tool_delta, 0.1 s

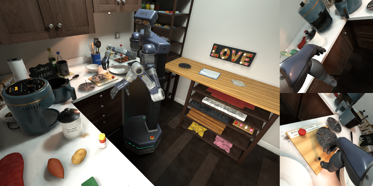R -353 731 1563, 0 100 0, -38 0 -93, 31, tips 15 24 124, 24 70 125, 6 69 125, -10 40 66, -21 39 60. L -110 607 861, 0 100 0, 97 0 25, 96, tips 15 12 123, 21 -106 124, 4 -106 125, -13 -107 122, -28 -104 102. Base. Camera 818, 3 56 83, 100 -5 0

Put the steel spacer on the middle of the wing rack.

R500499518500500500491t500504500i500499500m500499500r500500499l499500500 L500500500500500500500 B500500500
